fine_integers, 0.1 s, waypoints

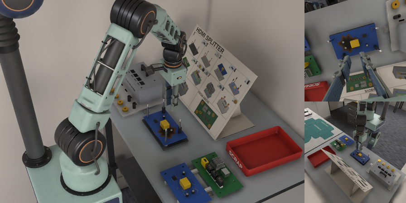R 444 232 995, 1 2 -100, -1 100 2, 27. Base. Camera -137 -770 1970, 34 69 -64, 89 -45 0
44357,23176,99464,-110,31334,236,2722,0,0,0

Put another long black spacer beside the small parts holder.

45856,18526,98369,-93,31345,158,2723,6,-14,-3
